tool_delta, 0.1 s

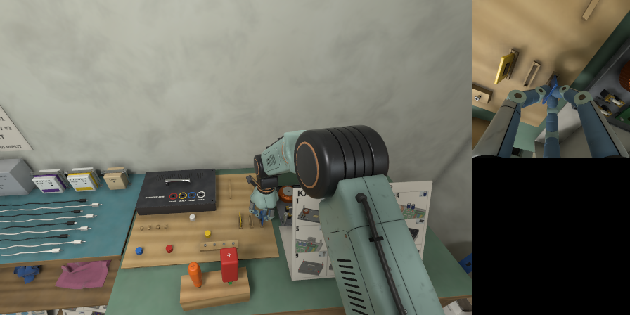R 97 718 500, 1 100 -1, 100 -1 7, 0, tips 0 -9 146, 5 5 146, -5 5 146. Base. Camera 762, 0 66 75, 100 0 0

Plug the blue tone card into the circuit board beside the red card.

R500500495500500500515t500519488i479486482m522485483 B500500500
